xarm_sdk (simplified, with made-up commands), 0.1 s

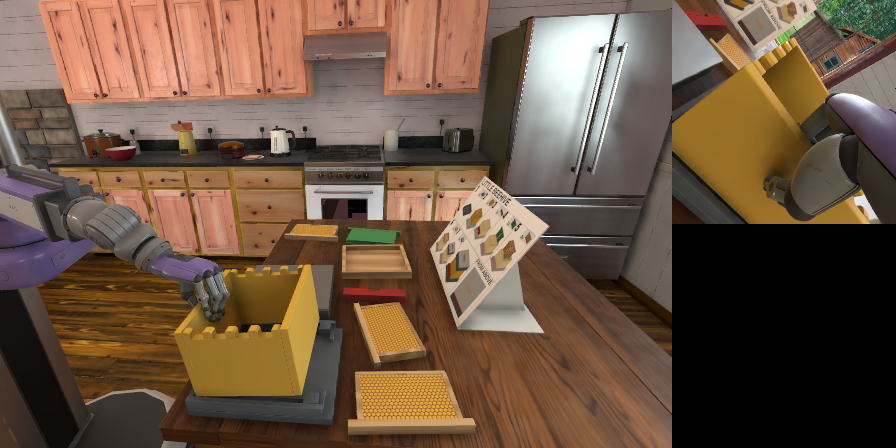R 623 -368 121, 24 -28 -93, 96 -8 27, 8, tips 15 33 122, 21 56 121, 4 55 123, -12 55 119, -27 58 108. Base. Camera 805 -903 494, 8 93 -37, 99 -10 -3
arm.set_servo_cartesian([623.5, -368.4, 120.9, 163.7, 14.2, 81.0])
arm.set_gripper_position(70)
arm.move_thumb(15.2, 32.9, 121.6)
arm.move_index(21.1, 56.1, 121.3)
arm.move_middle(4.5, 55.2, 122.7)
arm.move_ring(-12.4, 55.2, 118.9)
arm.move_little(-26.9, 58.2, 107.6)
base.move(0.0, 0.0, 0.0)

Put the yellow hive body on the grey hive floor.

arm.set_servo_cartesian([622.2, -367.6, 119.3, 164.3, 14.2, 81.4])
arm.set_gripper_position(0)
arm.move_thumb(16.1, 53.8, 113.3)
arm.move_index(20.1, 44.9, 117.5)
arm.move_middle(4.4, 49.8, 119.8)
arm.move_ring(-12.6, 54.2, 118.3)
arm.move_little(-26.6, 57.3, 107.7)
base.move(0.1, -0.1, 0.0)
